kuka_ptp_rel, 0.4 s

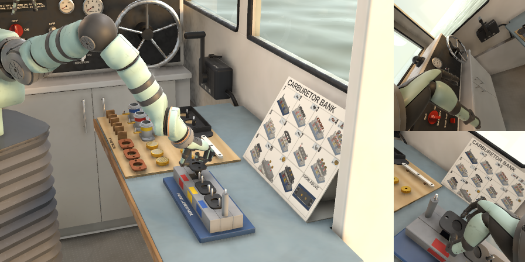R joints 14 119 -76 101 70 16 59, 275 -626 89, 13 20 -97, 85 -52 1, 26, tips 13 13 91, 13 66 91, 5 37 54. L joints 59 98 -27 112 118 -94 64, 440 368 383, 0 0 -100, -100 0 0, 81, tips 13 10 103, 18 -89 104, 3 -89 105. Torso joints 316. Base. Camera -817 -1516 786, 72 58 -39, 63 -78 0

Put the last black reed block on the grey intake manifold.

R: PTP_REL {A1 0.37, A2 -1.64, A3 -0.70, A4 -0.89, A5 2.36, A6 0.08, A7 -2.99}
R: GRIP(10.5)
L: PTP_REL {A1 0.05, A2 -0.04, A3 -0.02, A4 0.01, A5 0.00, A6 -0.07, A7 0.06}
